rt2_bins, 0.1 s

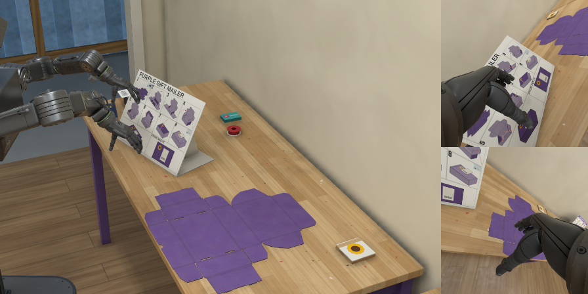R 493 16 996, 0 0 -100, 100 0 0, 81, tips 13 -10 103, 18 89 104, 3 90 105, -11 90 102, -24 88 86. L 448 343 1009, 13 -7 -99, -99 -2 -13, 81, tips 13 10 103, 18 -89 104, 3 -90 105, -11 -90 102, -24 -88 86. Base. Camera 845 -1916 2118, -1 87 -50, 100 1 0

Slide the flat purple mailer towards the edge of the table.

0 128 128 128 128 128 128 0 128 128 128 128 128 128 128 128 128 128 128 128 128 128 128 133 116 129 129 122 124 0 128 128 128 128 128 128 128 128 128 128 128 128 128 128 128 128 128 128
